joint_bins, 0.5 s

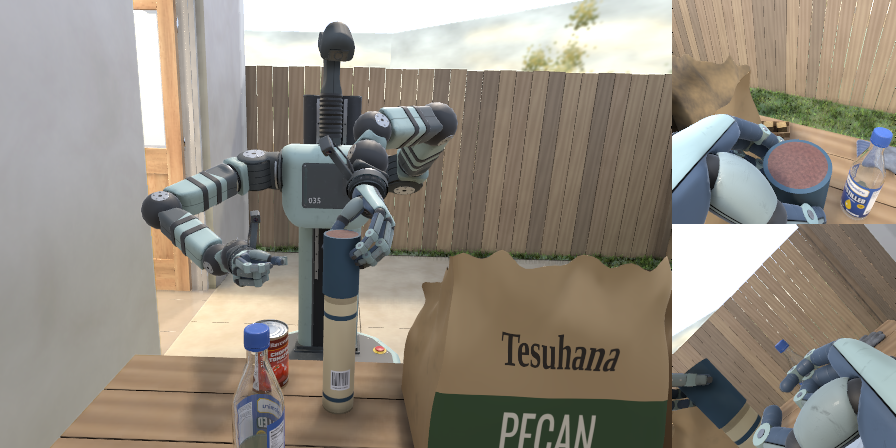R joints 72 43 80 101 -38 27 -23, 625 -61 184, 46 88 12, 88 -48 7, 8, tips 15 24 91, 15 54 91, 5 37 62, -8 34 55. L joints 121 10 60 68 47 12 32, 719 44 243, 51 -55 -66, -73 -68 0, 45, tips 12 -8 104, 18 -66 105, 3 -66 105, -11 -63 102. Torso joints 460. Camera 1269 41 408, -97 -1 -23, -2 100 2

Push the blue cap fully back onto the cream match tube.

128 128 128 128 128 128 128 27 128 128 128 128 128 128 128 128 128 128 128 128 126 130 127 132 126 132 129 96 128 128 128 128 128 128 128 128 128 128 128 128 128
